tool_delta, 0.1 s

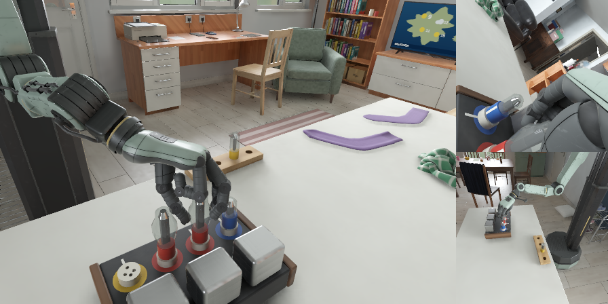R -36 341 384, 31 90 -30, 95 -31 4, 33, tips 19 29 148, 31 80 150, 8 83 150, -13 52 68. Camera 479, 2 50 87, 100 -4 0

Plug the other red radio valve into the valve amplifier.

R500500500500500500501t500499500i500501500m500501500r500500500
